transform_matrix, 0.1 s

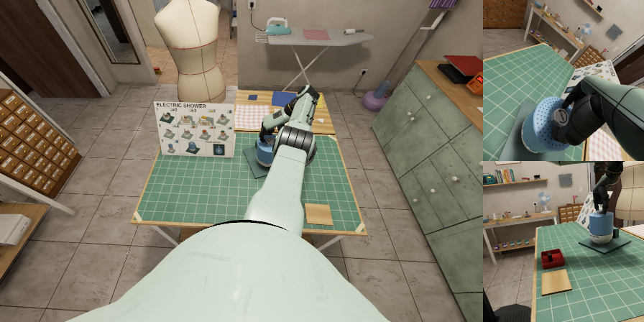R 733 -108 1055, -1 0 -100, -5 100 0, 30, tips 19 22 149, 20 90 150, 8 52 90, -13 49 79. Camera 102 3 1750, 58 3 -81, 5 -100 0
matrix: -0.999 -0.052 -0.006 0.733 -0.052 0.999 -0.001 -0.108 0.006 -0.001 -1.000 1.055; gripper: 0.030; thumb: 0.019 0.022 0.149; index: 0.020 0.090 0.150; middle: 0.008 0.052 0.090; ring: -0.013 0.049 0.079

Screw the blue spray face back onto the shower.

matrix: -0.999 -0.039 -0.005 0.732 -0.039 0.999 -0.001 -0.108 0.005 -0.001 -1.000 1.053; gripper: 0.024; thumb: 0.019 0.027 0.149; index: 0.020 0.085 0.150; middle: 0.008 0.053 0.090
